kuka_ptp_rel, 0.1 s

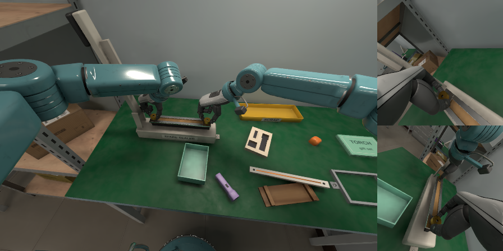R joints 97 30 -98 87 98 -45 -15, 550 -50 108, 0 0 -100, 38 92 0, 9, tips 16 29 124, 15 64 125, 6 44 65. L joints 99 19 -101 85 64 -105 132, 562 166 108, 0 0 -100, -38 -93 0, 10, tips 16 -28 124, 15 -63 125, 6 -43 67. Torso joints 280. Base. Camera 158 4 512, 66 3 -75, 5 -100 0

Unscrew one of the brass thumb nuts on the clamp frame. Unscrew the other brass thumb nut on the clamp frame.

R: PTP_REL {A1 -2.17, A2 -2.81, A3 4.19, A4 -6.36, A5 3.91, A6 -7.33, A7 -13.21}
R: GRIP(0.0)
R: SET_middle({middle_x 0.0, middle_y 1.0, middle_z -1.7})
L: PTP_REL {A1 0.85, A2 -3.14, A3 -1.95, A4 -6.63, A5 5.65, A6 -1.19, A7 5.49}
L: GRIP(0.0)
L: SET_middle({middle_x 0.0, middle_y 0.0, middle_z -0.9})
